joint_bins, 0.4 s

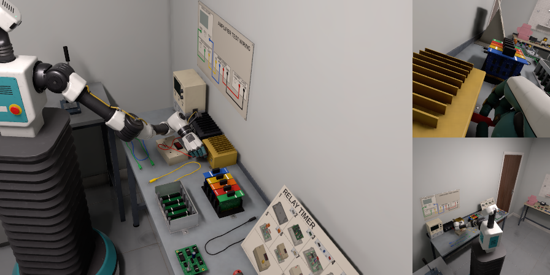R joints -8 49 59 4 -92 150, 130 -755 26, -11 -47 -87, -89 -35 30, 0, tips 15 37 105, 18 57 107, 7 45 63, -10 43 56, -22 42 51. Torso joints 451. Base. Camera -1358 -788 1207, 81 2 -58, 4 -100 3

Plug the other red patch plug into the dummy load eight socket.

112 133 147 138 120 137 6 126 115 134 126 140 135 128 127 128 128 128 128 128 128 128 128 128 128 128
